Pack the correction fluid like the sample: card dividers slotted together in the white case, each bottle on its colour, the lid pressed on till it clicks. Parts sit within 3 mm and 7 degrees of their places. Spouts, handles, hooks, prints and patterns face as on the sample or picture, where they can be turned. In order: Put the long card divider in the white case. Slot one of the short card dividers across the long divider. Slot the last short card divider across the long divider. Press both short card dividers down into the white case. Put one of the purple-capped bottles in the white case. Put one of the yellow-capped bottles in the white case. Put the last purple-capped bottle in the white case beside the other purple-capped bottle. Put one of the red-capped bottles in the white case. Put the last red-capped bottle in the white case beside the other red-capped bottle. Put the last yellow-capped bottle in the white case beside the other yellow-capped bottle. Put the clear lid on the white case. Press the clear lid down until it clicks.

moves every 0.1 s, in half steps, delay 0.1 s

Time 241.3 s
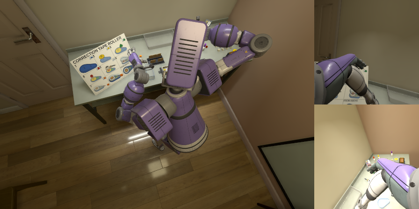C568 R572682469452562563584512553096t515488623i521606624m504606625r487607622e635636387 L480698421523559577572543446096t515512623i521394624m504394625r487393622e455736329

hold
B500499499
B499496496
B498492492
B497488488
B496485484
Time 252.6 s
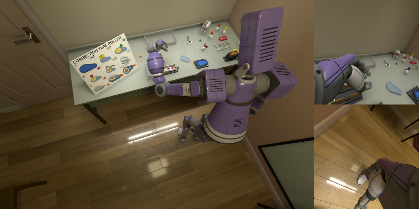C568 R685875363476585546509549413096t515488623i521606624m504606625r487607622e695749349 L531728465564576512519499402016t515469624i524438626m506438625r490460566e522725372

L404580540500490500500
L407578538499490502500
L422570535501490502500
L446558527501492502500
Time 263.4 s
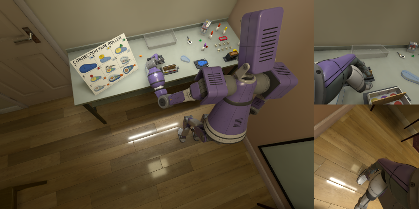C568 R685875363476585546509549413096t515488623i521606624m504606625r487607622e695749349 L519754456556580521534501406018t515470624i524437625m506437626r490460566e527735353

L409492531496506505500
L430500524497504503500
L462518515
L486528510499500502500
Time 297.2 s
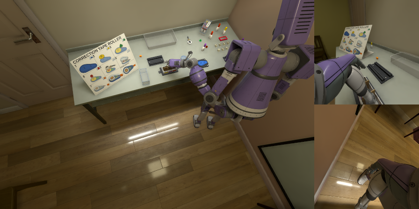C568 R743875396485585550493549413096t515488623i521606624m504606625r487607622e751749379 L542753450483583553599514509070t515512623i515399625m506456574r490460566e612741365

hold
hold
hold
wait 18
L515500510500508500500t500495501i499500500e490490487
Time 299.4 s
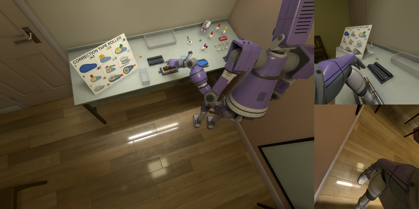C568 R743875396485585550493549413096t515488623i521606624m504606625r487607622e751749379 L542753450483583553599514509070t515512623i515399625m506456574r490460566e614742367

L532498522500516498500t500489501i500506500e473476471
L552498536500524496500t500485501i500511500e468470468
L565498546502530496500t500487500i500511499e474478479
L584496558503538494500t500488500i500511500
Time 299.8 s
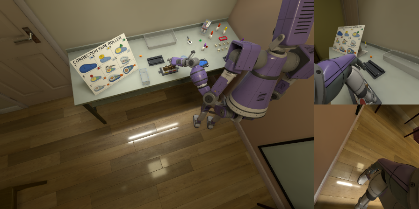C568 R743875396485585550493549413096t515488623i521606624m504606625r487607622e751749379 L550753456492583555599513496051t515499624i515408625m506456574r490460566e610739363

L597496564501542494500t500487500i500512500
L607494569503544494500t500487500i500513500
L609494569503544492500t500489500i500512500
L611494568501544492500t500491500i500505500e468500528
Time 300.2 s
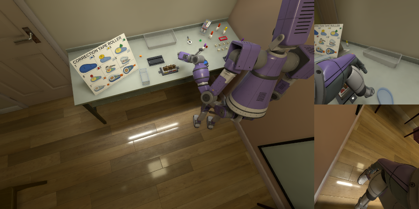C568 R743875396485585550493549413096t515488623i521606624m504606625r487607622e751749379 L571752469512582556594509467028t515483624i515424625m506456574r490460566e606737363

L607496565501540494500t500498500i500505500e469504537
L607496563503538494500t500498500e474510547
L611496564503536494500i500502500e479516558
L613494562501534494500t501494499i501506499m500500498r500500498e484518567
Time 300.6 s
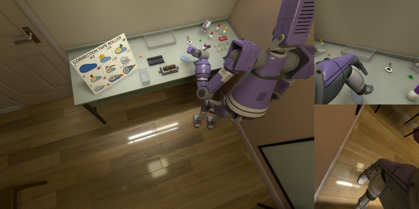C568 R743875396485585550493549413096t515488623i521606624m504606625r487607622e751749379 L592751481528581552583507444021t515478624i515429625m506457574r490460566e600739371

L614494560501532494500t500499500i500501500m500500501r500501500
L616496560501532494500t500496499i500505499m500500499r500500499
L616496558500530496500t499501500i499499500m500500501r500500501
L616494556500526496500t500501500
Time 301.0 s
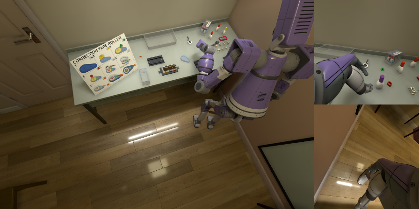C568 R743875396485585550493549413096t515488623i521606624m504606625r487607622e751749379 L617750494543579543567504426016t515475624i516432625m506457574r490460565e599743386

L614496554500524496500
L618496554500524496500
L617496550500522496500
L619496548500520496500
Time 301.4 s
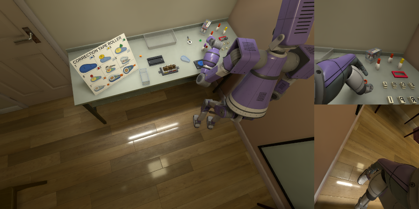C568 R743875396485585550493549413096t515488623i521606624m504606625r487607622e751749379 L645749506553578534551502414017t515476624i515431625m506457574r490460566e606748405

L623496549500518496500
L620496544500516498500e562498572
L624494545500514498500e549488578
L620496542500514498500e532478582
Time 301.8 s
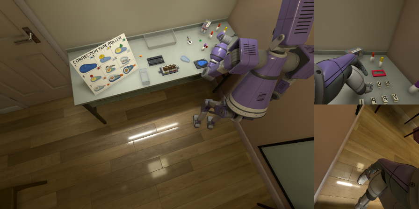C568 R743875396485585550493549413096t515488623i521606624m504606625r487607622e751749379 L668748515558577527540502409017t515476624i515431625m506457574r490460566e619749421

L622496545498514496500e522466589
L620496544498514496500e521458591
L612498540500512498500e524452585
L597506530500510498500e522456569
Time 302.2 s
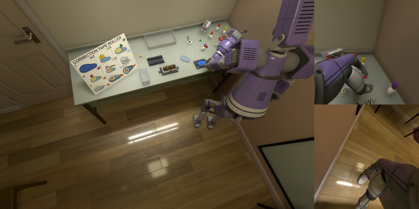C568 R743875396485585550493549413096t515488623i521606624m504606625r487607622e751749379 L697747525562576519530500404017t515476624i515431625m506457574r490460566e626742439

L575512517500506498500e525470543
L552522504500504498500
L537524496
L521520494
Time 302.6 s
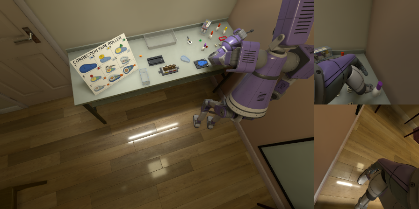C568 R743875396485585550493549413096t515488623i521606624m504606625r487607622e751749379 L712751528563576517525500403017t515476624i515431625m506457574r490460566e631736449

L511512495
L502506496
hold
hold
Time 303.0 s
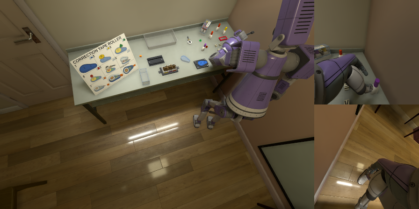C568 R743875396485585550493549413096t515488623i521606624m504606625r487607622e751749379 L714753527563576517525501403017t515476624i515431625m506457574r490460566e634737448

hold
L502502502498508500500
L505506505498516500500
L509508507500526500500
L513510506500536500500
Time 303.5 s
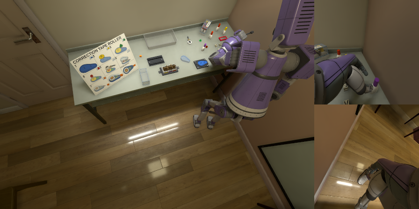C568 R743875396485585550493549413096t515488623i521606624m504606625r487607622e751749379 L715753527564576513520500402017t515476624i515431625m506457574r490460566e633736449

L517512508500546500500
L521514511500550500500
L521514511500552500500
L521512511498552500500
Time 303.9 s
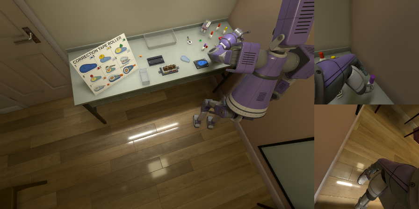C568 R743875396485585550493549413096t515488623i521606624m504606625r487607622e751749379 L718756528565576496494500400017t515476624i515431625m506457574r490460566e630730456

L517508510498544498500
L517506510500536498500
L511508505500528500500
L510504503500520500500
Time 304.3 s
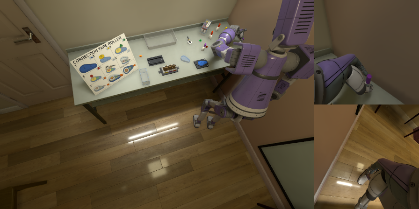C568 R743875396485585550493549413096t515488623i521606624m504606625r487607622e751749379 L722758529560575474461499408017t515476624i515431625m506457574r490460566e635721464

L506502501500512500500
L504500500502508500500
L502500500
L500500500500500500500
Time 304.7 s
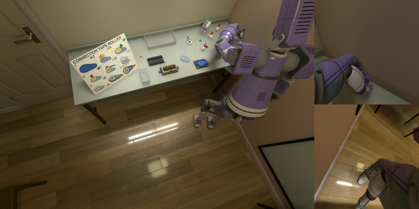C568 R743875396485585550493549413096t515488623i521606624m504606625r487607622e751749379 L724759529556575466448500414017t515476624i515431625m506457574r490460566e640718466

hold
hold
L500500502t500498500i500501500
Lt500496500i500503500
L502500502i500504500
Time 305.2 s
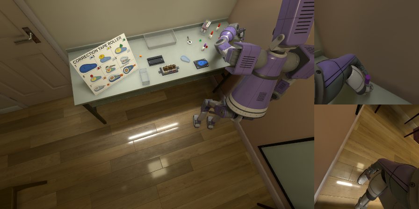C568 R743875396485585550493549413096t515488623i521606624m504606625r487607622e751749379 L724759530556575466448500414016t515475624i515431625m506457574r490460566e640718466

Lt500497500
Lt500497500i500504500
Lt500497500i500504500
Lt499497500i500504500
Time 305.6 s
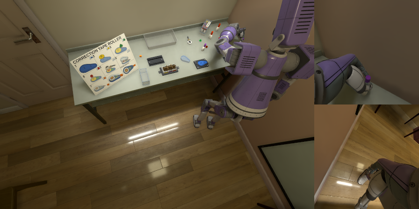C568 R743875396485585550493549413096t515488623i521606624m504606625r487607622e751749379 L724759530556575466448500414010t515471624i515435625m506457574r490460566e640718466

Lt499497500i500504500
Lt500497500i501504500
Lt501500500i500501500
Lt501497499i501503499m500500498r500500498
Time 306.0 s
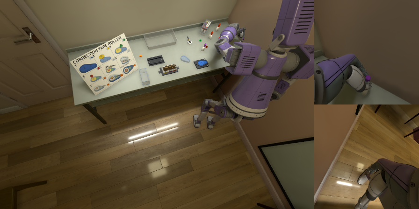C568 R743875396485585550493549413096t515488623i521606624m504606625r487607622e751749379 L724759530556575466448500414005t515468624i516439626m506457574r490460566e640718466

Lt500497499m500500497r500500497
Lt500495499i500504499m500500497r500500497
Lm500500497r500500497
Li500504499m500500497r500499498
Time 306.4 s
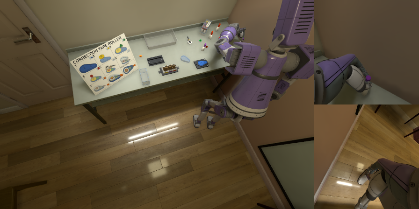C568 R743875396485585550493549413096t515488623i521606624m504606625r487607622e751749379 L724759530556575466448500414005t515468624i516440625m506456571r490460563e640718466

hold
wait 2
L500482500
L498460500
L496434500500498500500e470480515
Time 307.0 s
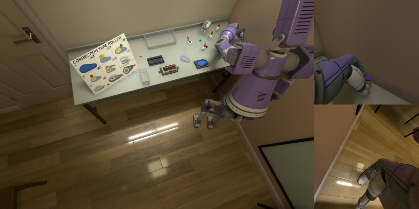C568 R743875396485585550493549413096t515488623i521606624m504606625r487607622e751749379 L724758530556575466448500414005t515468624i516440625m506456569r490459561e640718466

L490420497500494500500
L469414488500480500500
L446416477500466500500
L424440465498452500500
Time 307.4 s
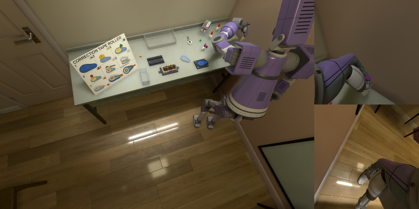C568 R743875396485585550493549413096t515488623i521606624m504606625r487607622e751749379 L721742529558576470454500411005t515468624i516440625m506456569r490459561e630715468

L408468457498440498500
L403490454498434498500
L403496454500432498500
L401500454500432500500
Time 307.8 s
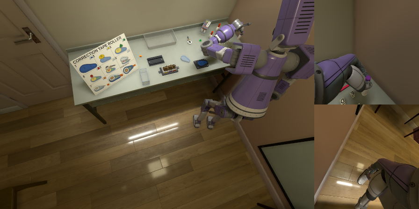C568 R743875396485585550493549413096t515488623i521606624m504606625r487607622e751749379 L706734523565576492487500401005t515468624i516440625m506456569r490459561e609720459

L401502454500432500500
L397500453498432500500
L397500453498432500500
L393502451498432500500e485522460
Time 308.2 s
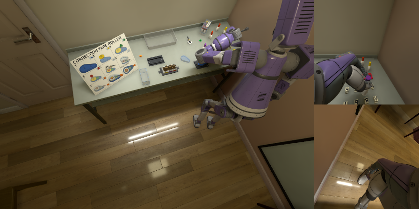C568 R743875396485585550493549413096t515488623i521606624m504606625r487607622e751749379 L681733513560575528542500409005t515468624i516440625m506456569r490459561e601728447

L389504451500430502500e486518464
L385504450500430502500e488514466
L385502452498432500500e497522461
L398500458498440500500e549568427
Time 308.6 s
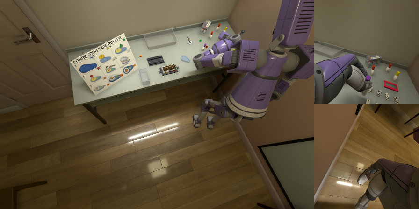C568 R743875396485585550493549413096t515488623i521606624m504606625r487607622e751749379 L661733505543575551576500435005t515468624i516440625m506456569r490459561e597732438

L416504464498452502500e592590406
L420508464496456502500e597576411
L412506463498454502500e581550425
L396506459498448502500e572534436
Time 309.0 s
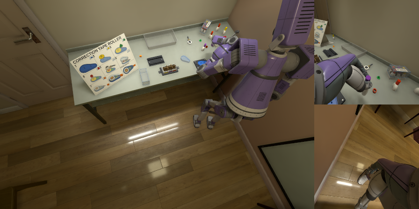C568 R743875396485585550493549413096t515488623i521606624m504606625r487607622e751749379 L637733496518575564596499474005t515468624i516440625m506456569r490459561e609746422

L385506454498444502500e563524445
L385506452498446502500e537514462
L383506454498448502500e517506476
L381506454496448502500e508502487
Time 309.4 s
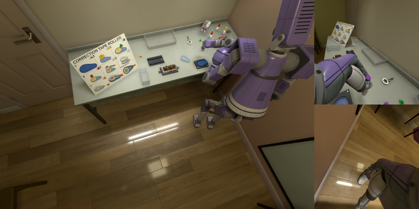C568 R743875396485585550493549413096t515488623i521606624m504606625r487607622e751749379 L613733487493575566599499511005t515468624i516440625m506456569r490459561e621751410

L382506456496452500500e501500494
L382506456498454500500
L380506456498456500500
L378504455498456500500
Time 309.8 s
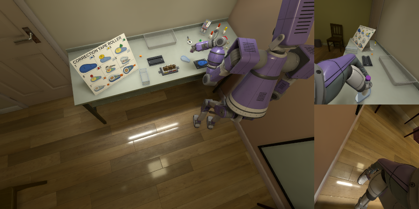C568 R743875396485585550493549413096t515488623i521606624m504606625r487607622e751749379 L587733477471575559589499545005t515468624i516440625m506456569r490459561e620751408

L380504458498460500500e486496516
L378506457498460500500e487494521
L384508458498464500500e487492525
L384514456498466500500e490492529
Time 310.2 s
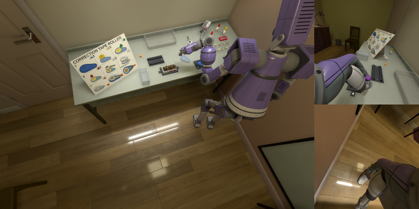C568 R743875396485585550493549413096t515488623i521606624m504606625r487607622e751749379 L564733469456575550575499567005t515468624i516440625m506456569r490459561e616750411

L404532460496472500500
L437552468498480500500e497502488
L467560476498488500500e502506468
L488554484e510506469
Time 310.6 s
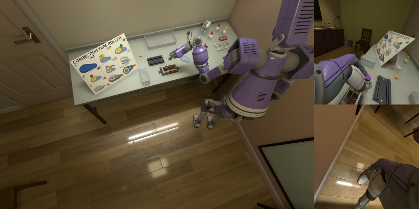C568 R743875396485585550493549413096t515488623i521606624m504606625r487607622e751749379 L541738459445575538556500583005t515468624i516440625m506456569r490459561e614750413

L499540492e513506479
L500526498e509504489
L502514498
hold
